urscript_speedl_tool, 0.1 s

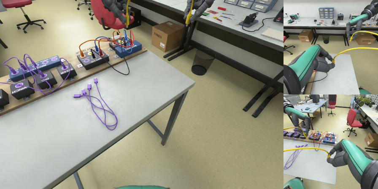R 148 146 428, -48 83 -28, -49 1 87, 0, tips 13 36 125, 16 58 126, 7 45 64, -10 43 56, -22 42 52. L -50 144 416, 50 82 -29, -51 1 -86, 0, tips 14 -36 125, 16 -57 127, 7 -44 63, -10 -43 56, -22 -42 51. Base. Head 0 40. Camera 398, 0 77 64, 100 0 0

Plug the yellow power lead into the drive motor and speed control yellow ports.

speedl(in_tool([0.000, 0.000, 0.000, 0.00, 0.00, 0.00]), a=5) # right
rq_move(255) # right
set_thumb([0.000, 0.000, 0.000]) # right
set_index([0.000, 0.000, 0.000]) # right
set_middle([0.000, 0.000, 0.000]) # right
set_ring([0.000, 0.000, 0.000]) # right
set_little([0.000, 0.000, 0.000]) # right
speedl(in_tool([0.000, 0.000, 0.000, 0.00, 0.00, 0.00]), a=5) # left
rq_move(255) # left
set_thumb([0.000, 0.000, 0.000]) # left
set_index([0.000, 0.000, 0.000]) # left
set_middle([0.000, 0.000, 0.000]) # left
set_ring([0.000, 0.000, 0.000]) # left
set_little([0.000, 0.000, 0.000]) # left
set_base([0.050, -0.037, 0.17])
set_head([0.00, 0.00])
